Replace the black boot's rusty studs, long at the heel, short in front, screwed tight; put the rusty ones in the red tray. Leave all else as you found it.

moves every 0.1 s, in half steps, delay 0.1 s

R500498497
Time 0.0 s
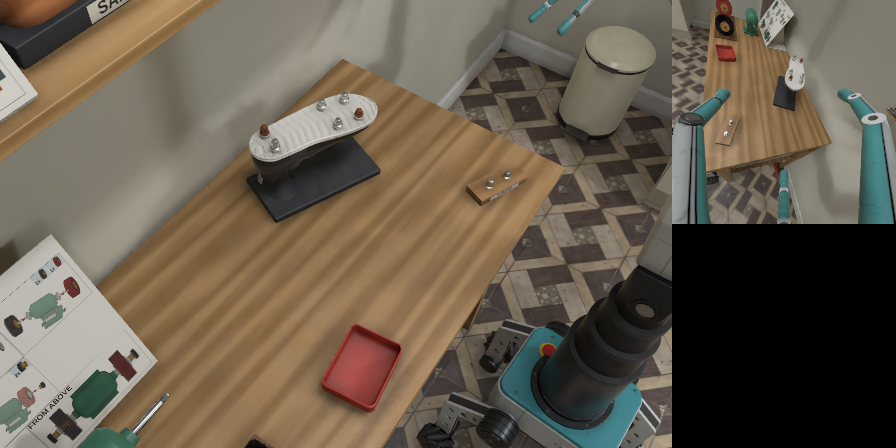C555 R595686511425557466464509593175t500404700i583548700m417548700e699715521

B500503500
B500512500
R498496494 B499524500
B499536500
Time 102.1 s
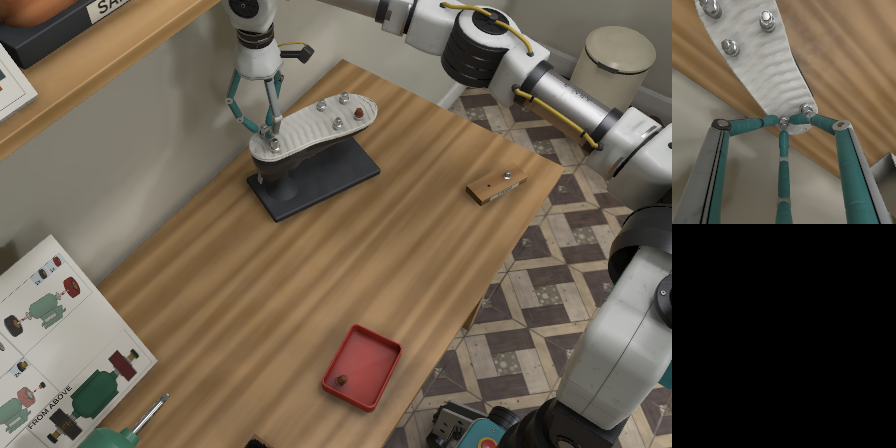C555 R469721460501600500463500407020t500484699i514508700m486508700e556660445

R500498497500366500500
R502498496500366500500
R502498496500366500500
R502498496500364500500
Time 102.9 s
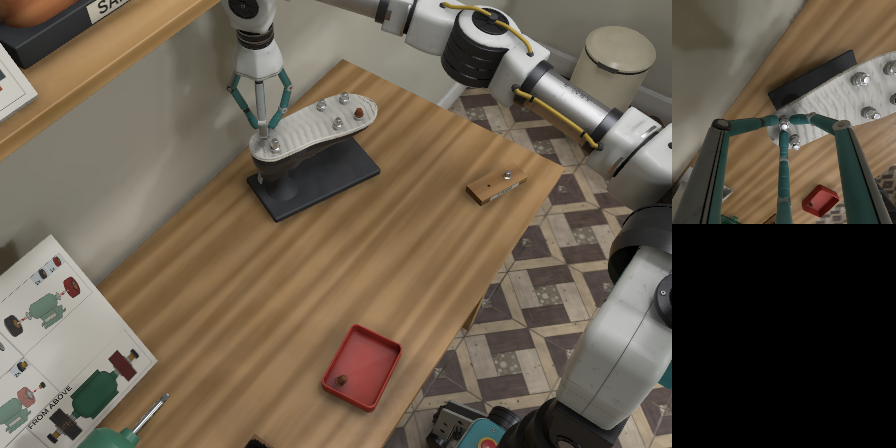C555 R469721460500600500595500468020t500484699i514508700m486508700e556660445

R502498496500366500500
R502498496500364500500
R502498496500364500500
R502498496500366500500
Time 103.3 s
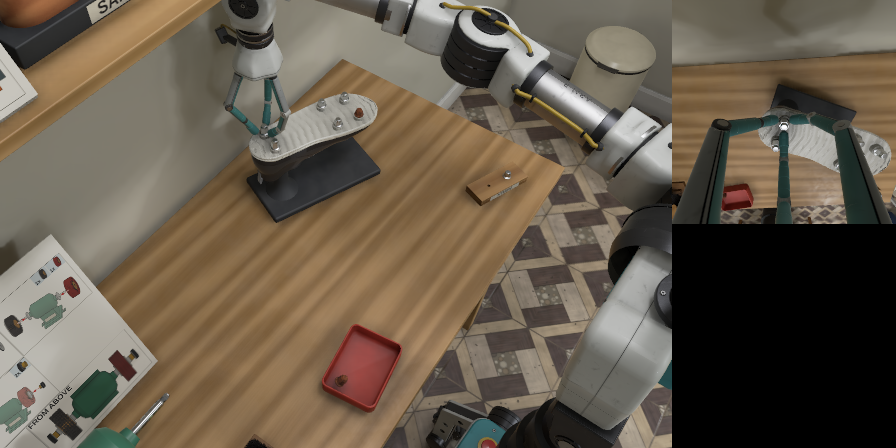C555 R469721460501600500589500546020t500484699i514508700m486508700e556660445

R502498496500366500500
R500498497500366500500
R500498497500364500500
R500498497500366500500
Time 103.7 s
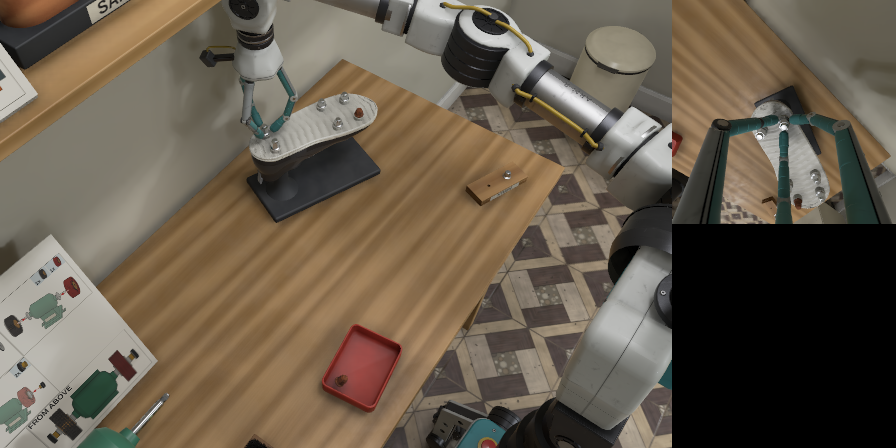C555 R469722460500600500528500596020t500484699i514508700m486508700e557660445

R502496496499366498500
R502496496499366498500
R502496496499372498500
R502498496500410500500
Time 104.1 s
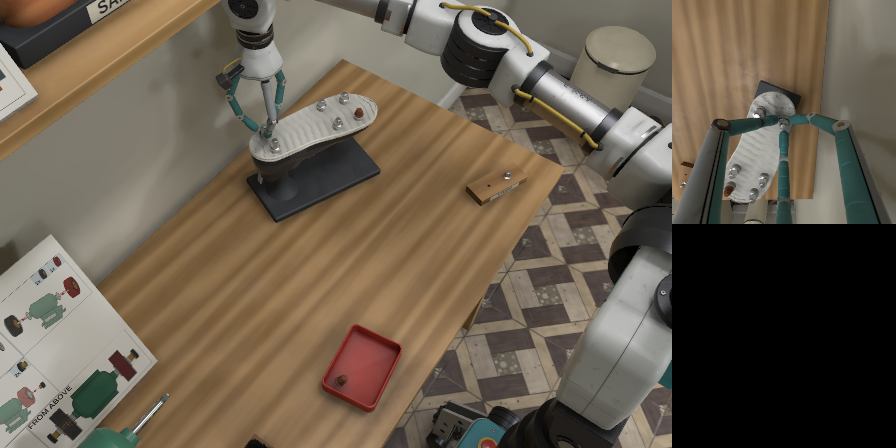C555 R469721460501600500450500587020t500484699i514508700m486508700e556660445

R502498496500452500500
hold
hold
hold
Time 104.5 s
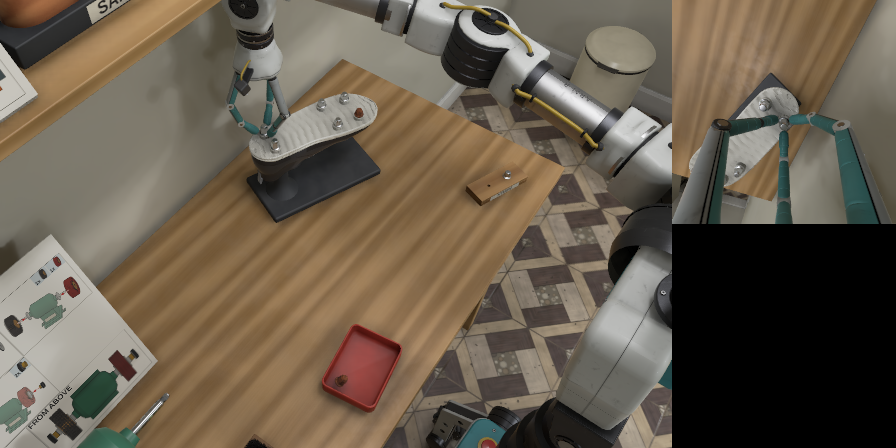C555 R469721460501600500426500568020t500484699i514508700m486508700e556660445

hold
Rt500505500i495497500m505497500
hold
Rt500505500
Rt500505500i495497500m505497500
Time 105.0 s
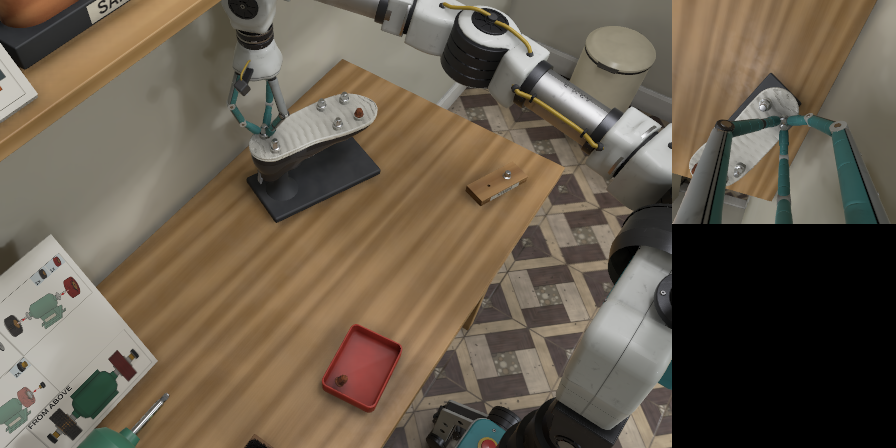C555 R469721460501600500427500568011t500488700i510506700m489506700e556660445

Rt500503499i495497498m505497498
Rt500507497i490494495m510494495
Rt500509496i487492494m513492494
hold
R502496496500524500500i488493495m512493495
R502496496500568500500
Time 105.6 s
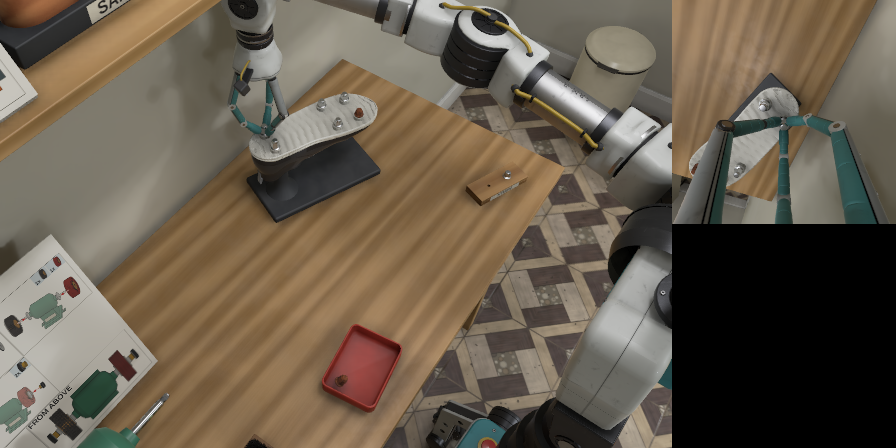C555 R469722460501600500427500568008t500489699i509505699m490505699e556660445

R502496496501606502500i488494495
R502496496501626502500
R502496496501632502500
R500496497500634500500
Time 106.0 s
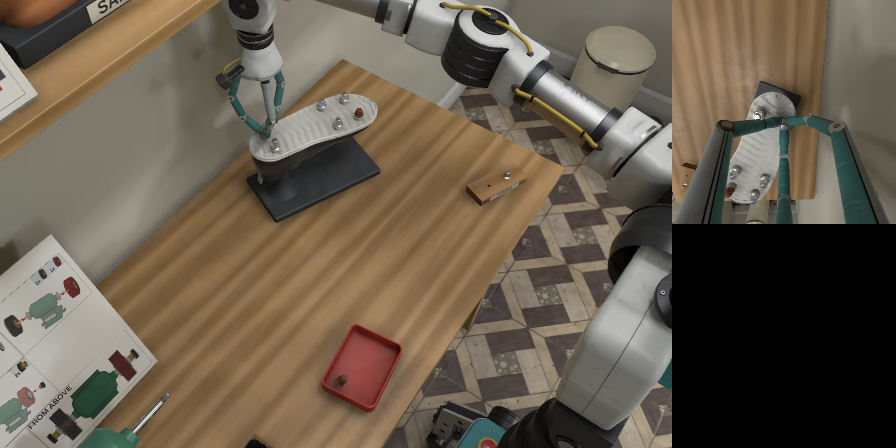C555 R469722460500600500469500595008t500489699i509505699m491506699e557660446

R500496497500634500500
R502496496500636500500
R502496496502636499500
R502496496502636499500
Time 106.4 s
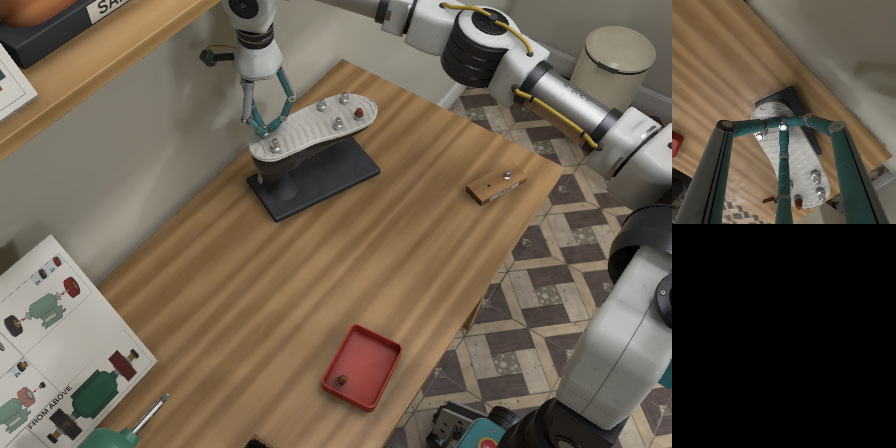C555 R469722460500600500547500588008t500489699i509505699m491506699e557660445

R502496496502634499500
R502496496503634500500
R502496496503634500500
R502496496501636502500
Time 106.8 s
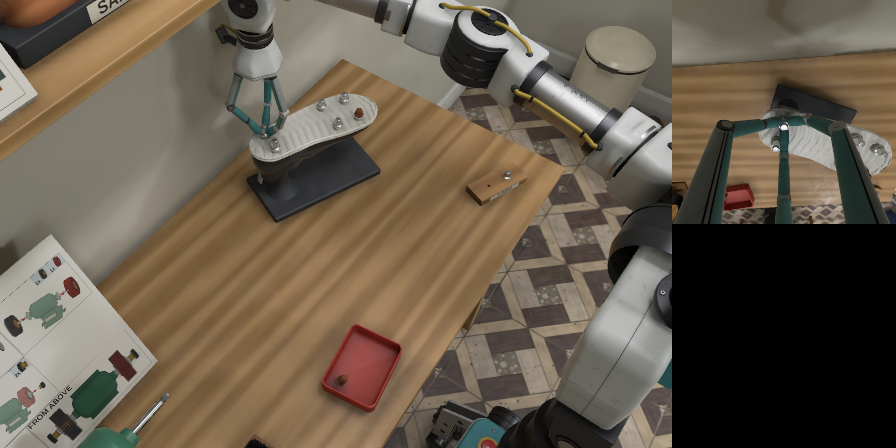C555 R469722460501600500596499527008t500489699i509505699m491506699e556660445

R502496496501636502500
R502496496500636500500
R500496497500634500500
R500496497500634500500
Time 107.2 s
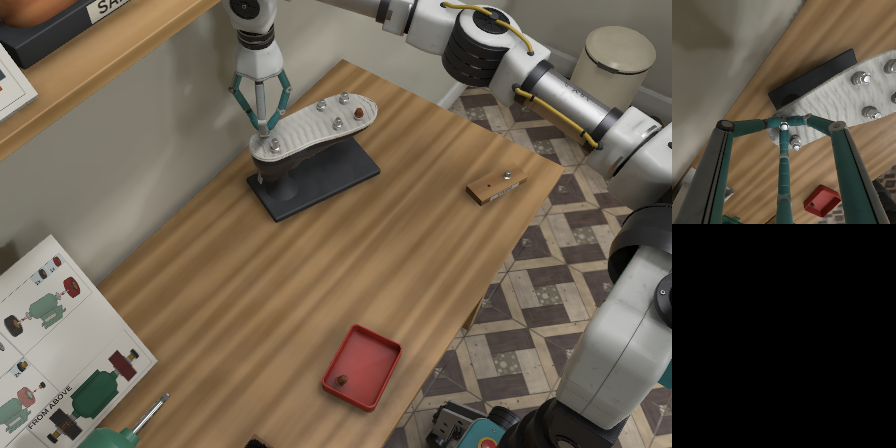C555 R469722460500600500586500448009t500489699i509505699m491506699e557660446

R502496496502634499500i487495495m511492495
R502496496502636499500
R501496494502636499500
R502496496501636502500
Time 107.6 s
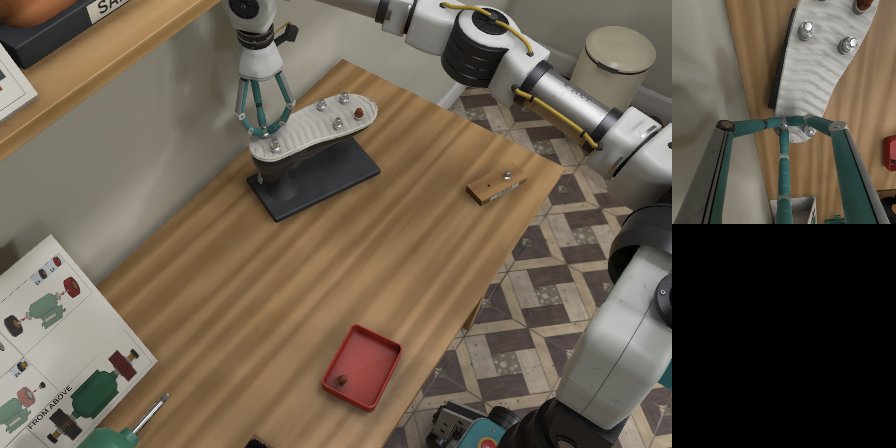C555 R469722460501600500522500403009t500489699i509505699m491506699e556660445

R502496496501634502500
R502496496500634500500
R500496497500634500500
R499496496500636500500
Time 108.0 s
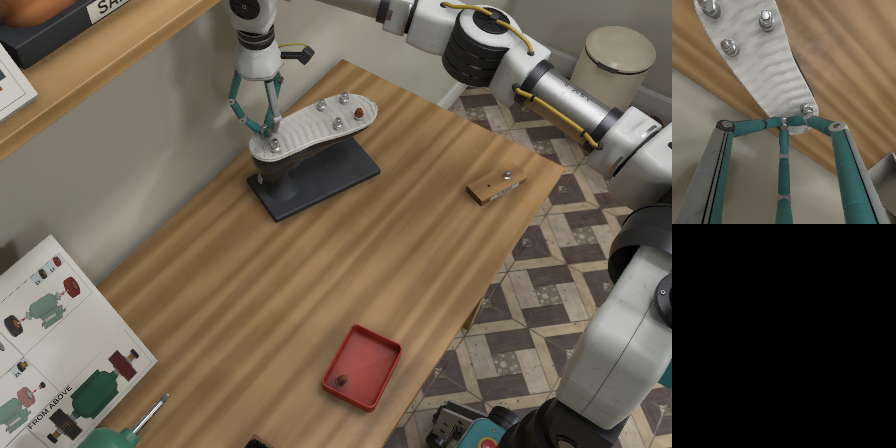C555 R469722460500600500445500417009t500489699i509505699m491506699e557660446

R502496496500612500500
R502496496500568500500
hold
hold
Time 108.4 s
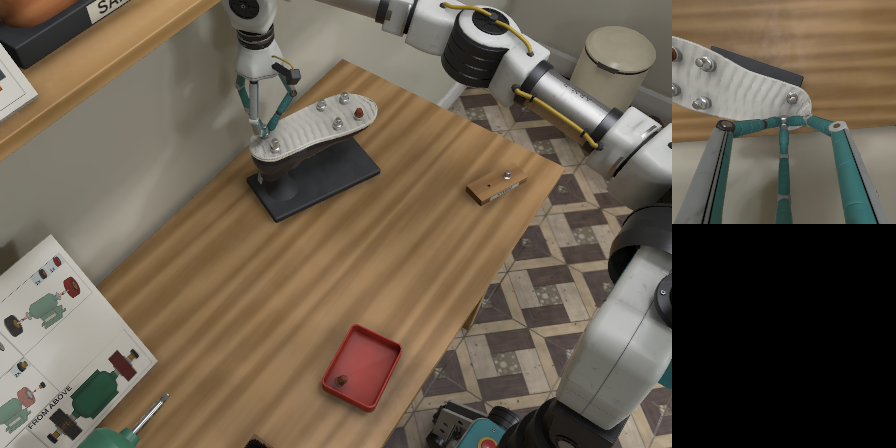C555 R469722460500600500405500469009t500489699i509505699m491505699e557660445

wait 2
Rt500504499i493497498m506496498
Rt500499500i500500501m500500501
Ri501501500m499500500
Rt500498500i501501500m499501500
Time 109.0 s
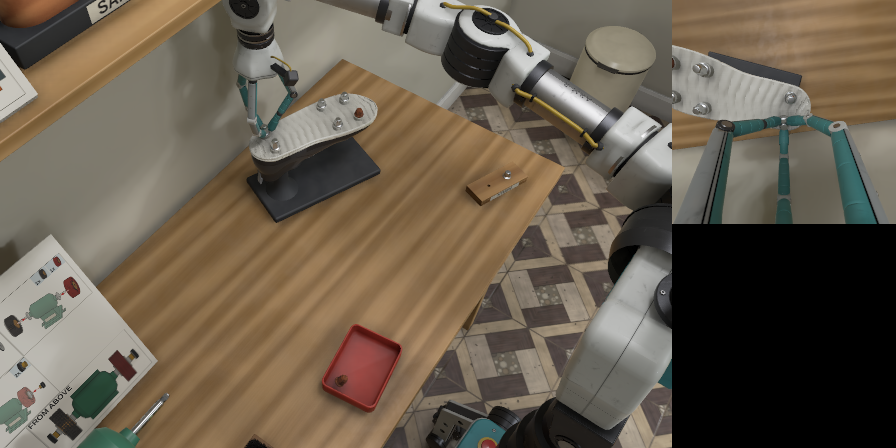C555 R469722460500600500404500472011t500488699i510506700m490506700e557660445

Rt500498500i502501499m498501499
Rt500497500i502501500
Ri503502500m497501500
Rm498501500
Rt500499500
Rm499501500
R500498497500478500500t500499500
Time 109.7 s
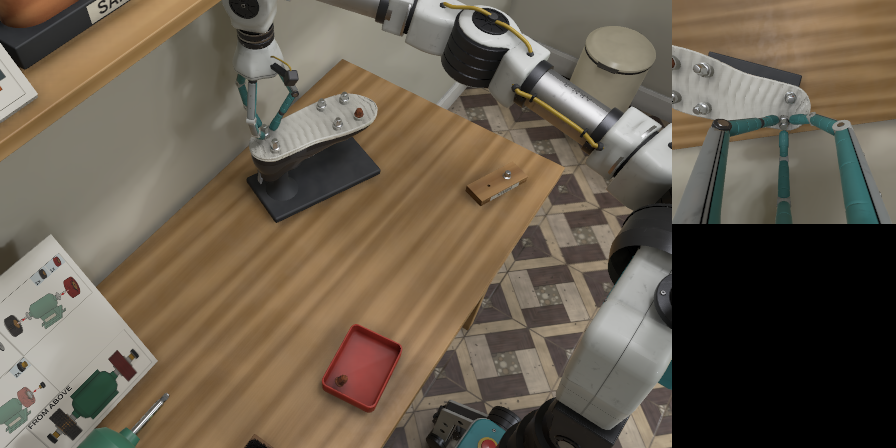C555 R469722460500600500404500472019t500484699i514508700m486508699e557660445

R500498497500438500500
R502498496500400500500
R502498496500380500500
R502498496500374500500
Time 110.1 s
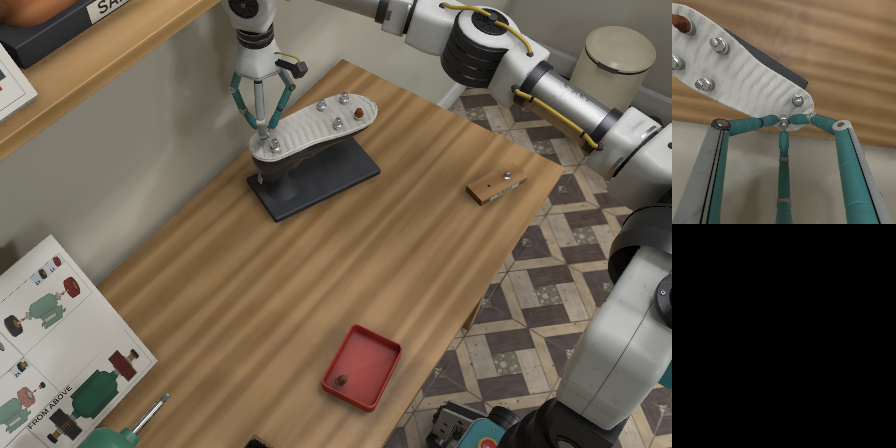C555 R469722460500600500422500438020t500483699i514508700m486508699e556660445

R500498497500374500500
R501498494500374500500
R502496496500374500500
R502496496500372500500
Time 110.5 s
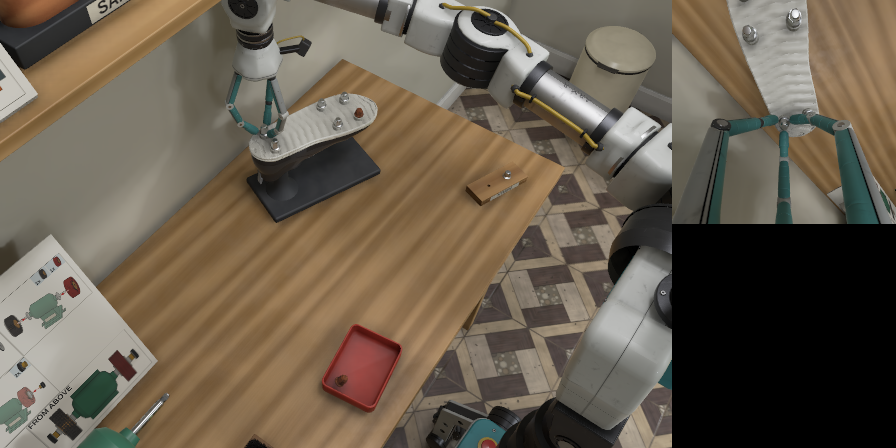C555 R469722460501600500486500401020t500483699i514508700m486508699e556660445

R500496497500372500500
R500498497500372500500
R502498496500372500500
R502498496498372501500
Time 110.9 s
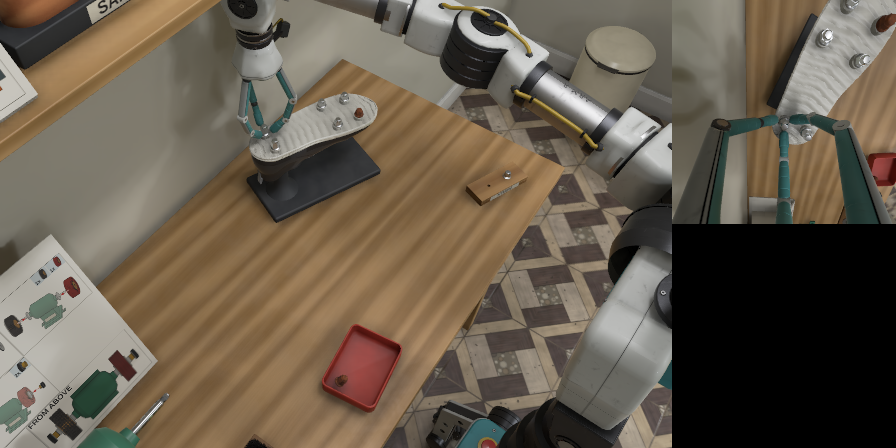C555 R469722460501600500559500419020t500483699i514508700m486508699e556660445

R502498496498374501500
R502498496498374501500
R502498496500374500500
R502498496500372500500
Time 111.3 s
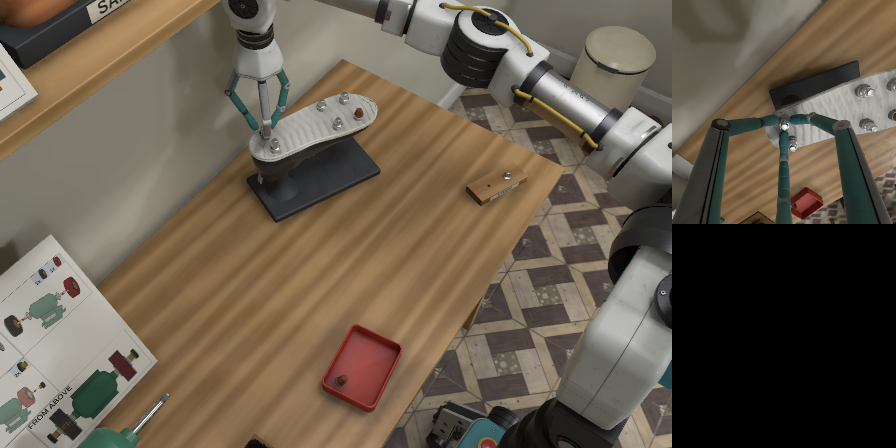C555 R469722460501600500598499482020t500483699i514508700m486508699e556660445

R500498497500372500500
R500498497500372500500
R500498497500372500500
R502498496498374501500
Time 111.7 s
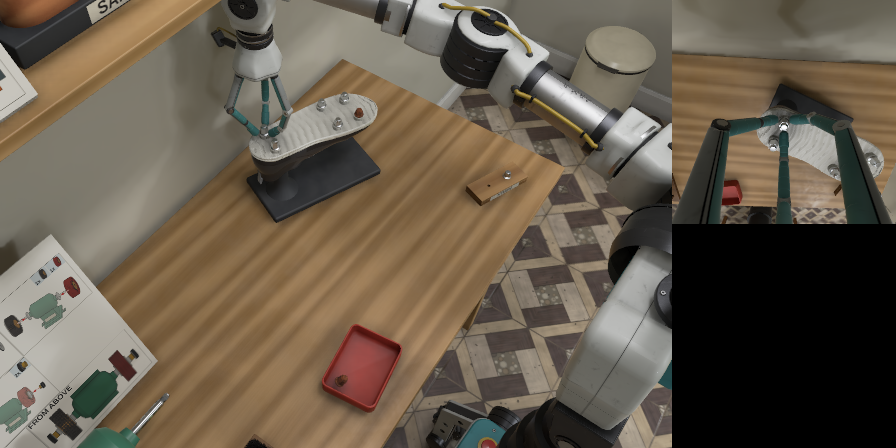C555 R469722460501600500584499555020t500483699i514508700m486508699e556660445

R502496496498374501500
R502498496498374501500
R502498496500372500500
R500498497500372500500
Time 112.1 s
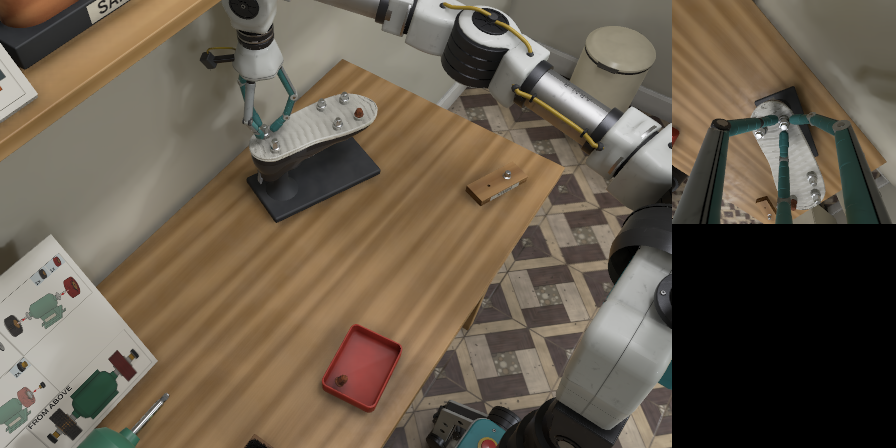C555 R469722460500600500523500597020t500483699i514508700m486508699e557660445

R500498497500372500500
R500498497500372500500
R502498496500374500500
R502498496500396500500
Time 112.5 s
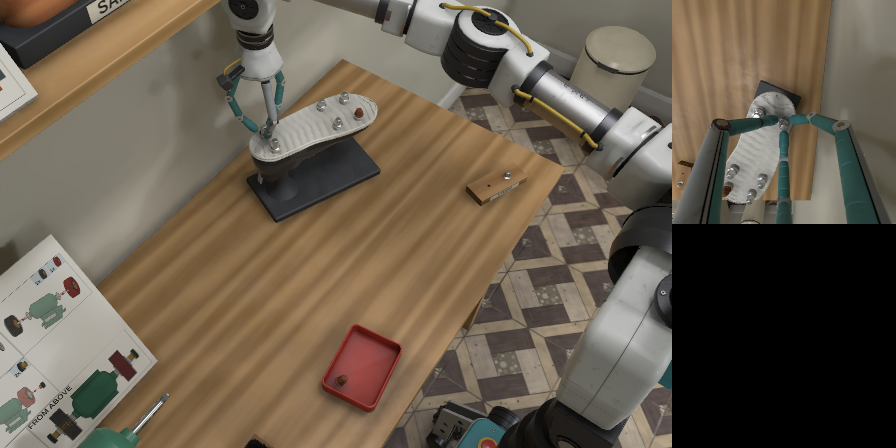C555 R469722460500600500449500586020t500483699i514508700m486508699e556661445

R502498496500436500500
hold
hold
hold
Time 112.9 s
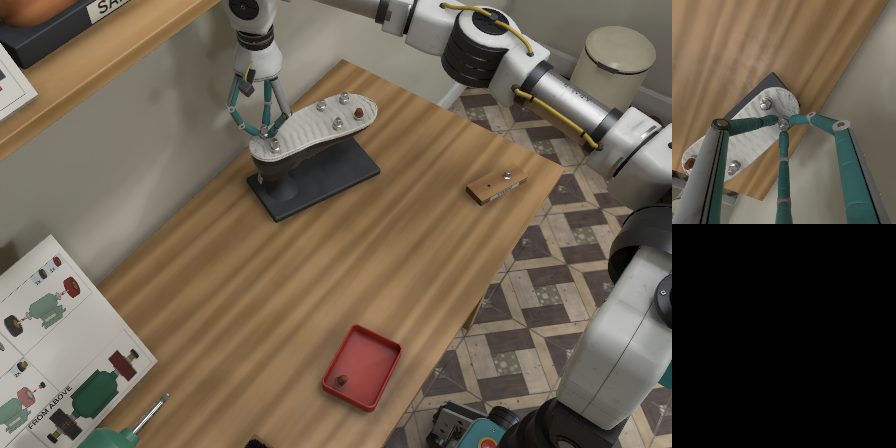C555 R469722460500600500421500561020t500483699i514508700m486508699e557661445

hold
Rt500505500i495497500m504498500
hold
Ri495497500m504498500
Rt500505500i495497500m504497500
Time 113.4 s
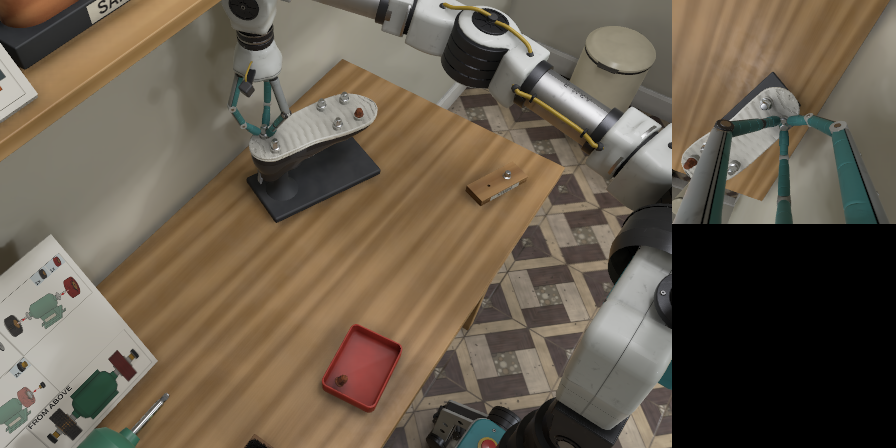C555 R469722460500600500421500561012t500488699i510506700m489507700e557661445

Rt500501500i498499499m501499500
Rt500504498i493496497m506497497
Rt500508497i488493495m511494495
Rt500510496i487492494m513493494
R503496498500524500500t500509497
R503496498500566500500
R502496496500604500500m511493496
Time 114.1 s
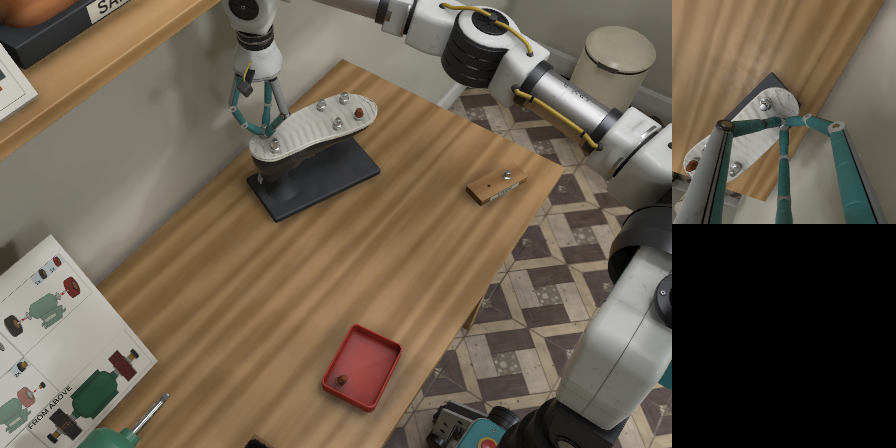C555 R469722460500600500426500567008t500489699i509505700m491506699e557661445

R502496496500626500500i487494495
R502496496502632499500
R502496496502634499500
R502496496503634500500
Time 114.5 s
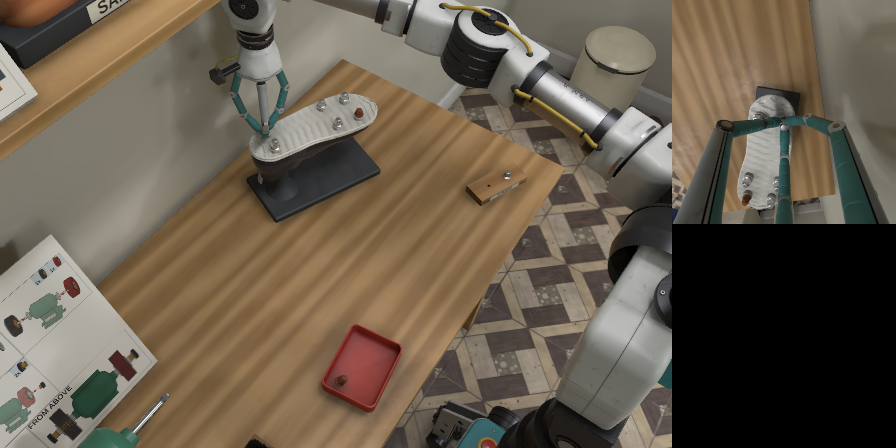C555 R469722460501600500489500599009t500489699i509505700m491506699e556661445

R502496496501634502500
R502496496501634502500
R502496496500634500500m509491496
R502496496500634500500
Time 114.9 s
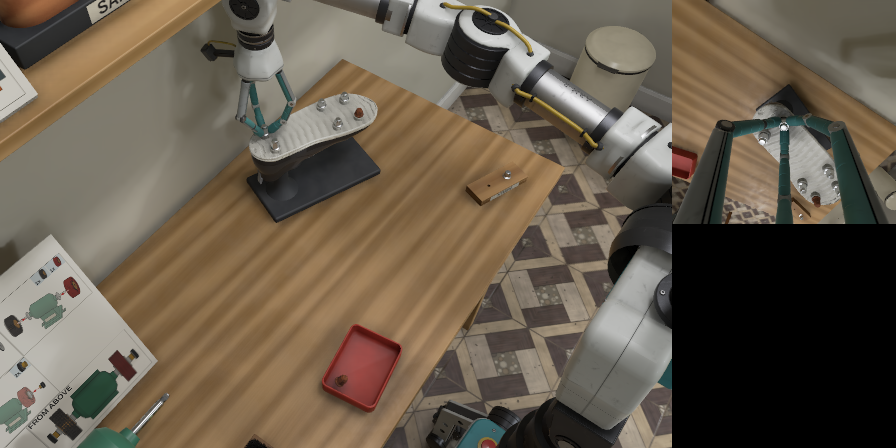C555 R469722460500600500564500577009t500489699i509505700m491506699e557661446

R502496496502634499500
R502496496502634499500
R501496494502634499500i486495495
R501496494501634502500
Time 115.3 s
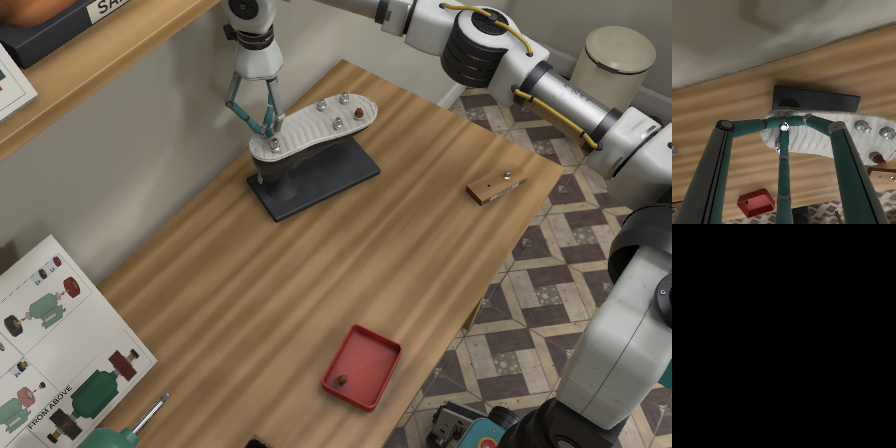C555 R469722461501600500600499507009t500489699i509505700m490506699e556661445

R501496494501632502500
R501496494501632502500
R501496494500634500500
R499496496500634500500
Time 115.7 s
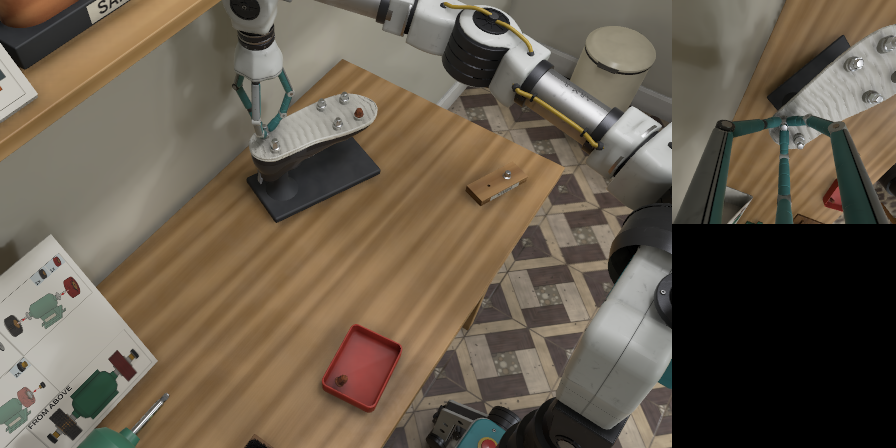C555 R469722460500600500575500434009t500489699i509505700m490506699e557661446

R499496496500634500500
R499496496502634499500
R500496497502634499500
R500496497500610500500
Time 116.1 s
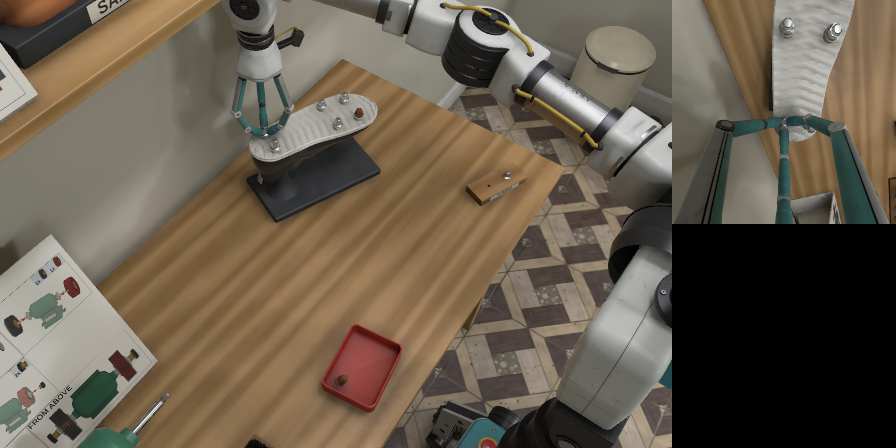C555 R469722460501600500504500400009t500489699i509505700m491506699e557661445

R500496497500568500500
hold
hold
hold
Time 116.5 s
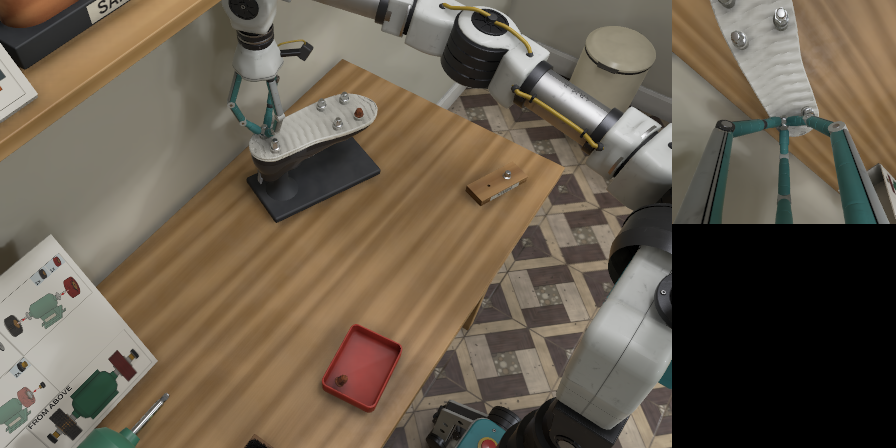C555 R469722460501600500465500406009t500489699i509505700m491506699e556661445

hold
R500496497501518502500t500512496i481492492m514489494
R500496497501538502500t500513495i480491491m515488493
R500496497501552502500
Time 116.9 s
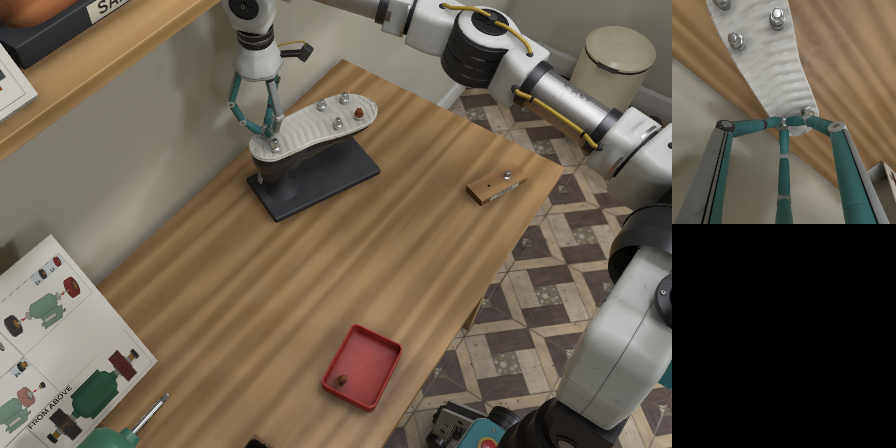C555 R469722460500600500460500408008t500489699i509505700m491506699e556661445

R500496497500556500500
R500496497502550499500
R500496497502542499500
R500496497500538500500i479493491m513487493
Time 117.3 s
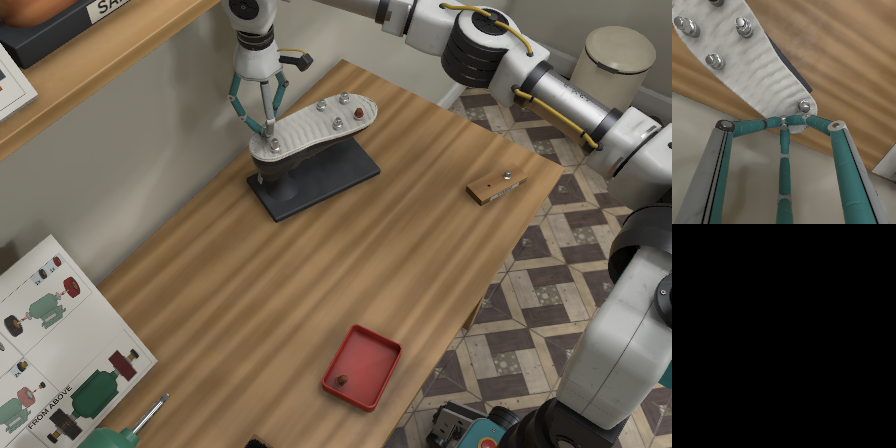C555 R469722460501600500434500425008t500489699i510504700m492507699e556661445

R500496497500536500500
R500496497500534500500i477495491m512485493
R500496497500534500500
R500494497501528502500
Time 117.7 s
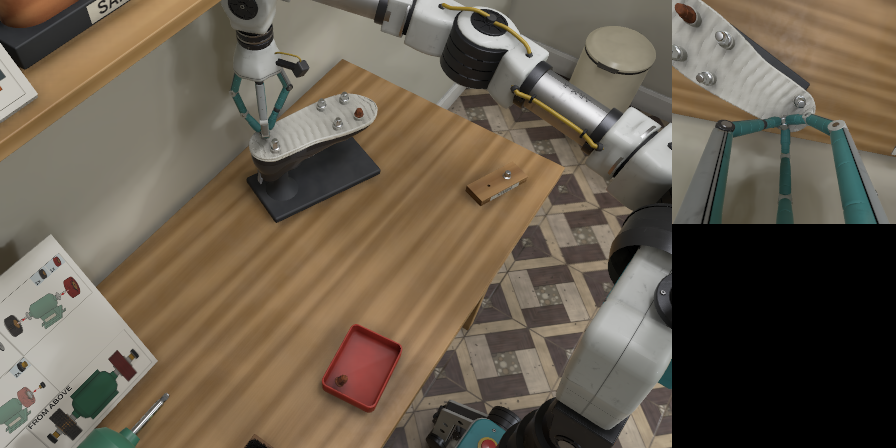C555 R469722461501600500419500441008t500489699i511503700m493507699e556661445

R500496497501522502500t501513495i476496491m510484493
R500496497501518502500
R500496497500518500500
R502496499500518500500i475498491m509483494
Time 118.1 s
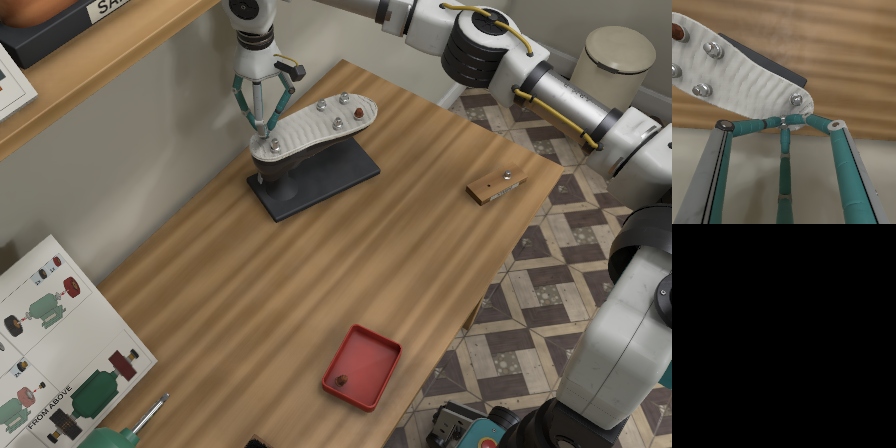C555 R469722461500600500412500452008t500489699i511503700m493507699e556661445

R502496499500516500500
R502496499502516499500
R500496497502516499500
R500496497500518500500t501513495i475499490m509482493
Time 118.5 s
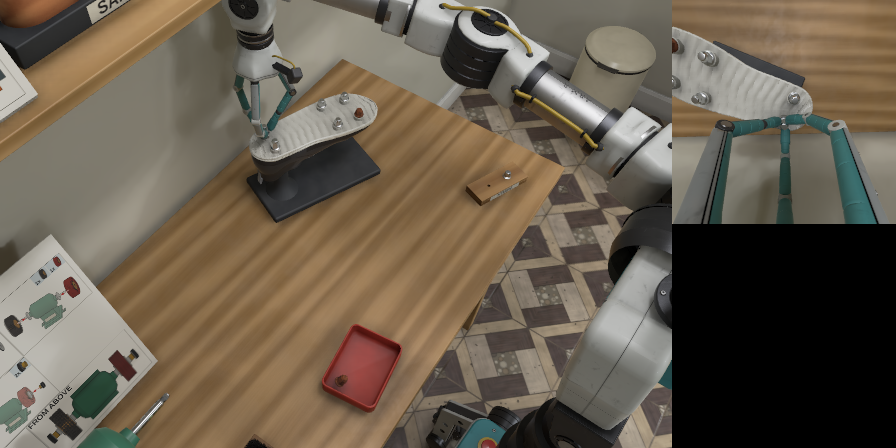C555 R469722461501600500408501461008t500489699i511503700m493507699e556661445

R502496499501516502500
R502496499501512502500t501513495i474500490m508481493
hold
Rt501513496
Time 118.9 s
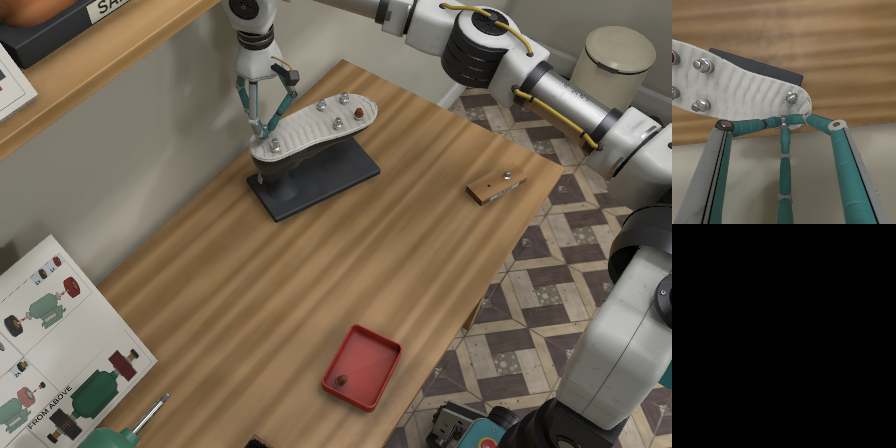C555 R469722461500600500405500469008t500489699i511503699m493507699e556661445

Rt501513496i474500491
Rt501513495
Rt501513495
Rt501507498i487499496m505491497
R500494497500500500500t500500501i499500500m500500501
Rt500499500i501501500m499500500
Rt500498500m498500500
R502498496t500498499i500502499m498501499
